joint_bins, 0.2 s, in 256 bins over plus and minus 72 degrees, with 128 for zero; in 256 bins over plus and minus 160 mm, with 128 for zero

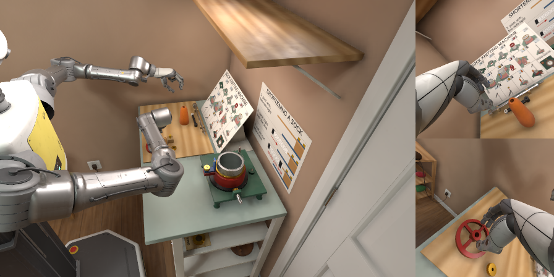R joints 67 0 -76 83 63 -52 1, 474 306 66, 0 0 -100, -6 100 0, 43, tips 14 21 134, 26 80 135, 7 80 135, -10 43 72. L joints 6 76 -15 111 41 -30 38, 644 500 217, 42 -5 -91, -90 13 -42, 30, tips 15 -28 134, 26 -74 136, 7 -74 135, -11 -44 71. Torso joints 738. Base. Camera 345 -651 898, 30 69 -66, 93 -37 4

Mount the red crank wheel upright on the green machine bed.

125 127 126 124 127 131 126 106 128 128 128 128 128 128 128 128 128 128 128 128 128 128 128 128 128 128 128 75 128 128 128 128 128 128 128 128 128 128 128 128 128 128 128 128
